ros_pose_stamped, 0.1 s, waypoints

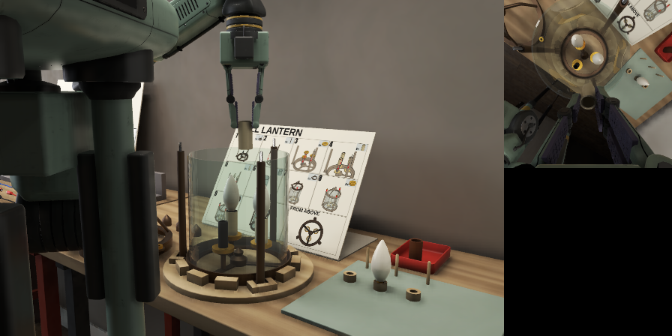R 437 -234 311, -7 -2 -100, 12 -99 1, 24. Base. Camera -378 -348 367, 98 12 -18, 12 -99 0
pose: {position: {x: 0.4368, y: -0.2336, z: 0.3109}, orientation: {x: 0.998, y: 0.061, z: -0.034, w: 0.006}}
gripper: {position: 0.0239}
base: {forward: 0.0000, left: 0.0000, turn_left: 0.000}

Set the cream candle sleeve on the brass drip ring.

pose: {position: {x: 0.4462, y: -0.2034, z: 0.3111}, orientation: {x: 0.991, y: -0.127, z: -0.034, w: -0.003}}
gripper: {position: 0.0212}
base: {forward: -0.0002, left: -0.0001, turn_left: 0.000}
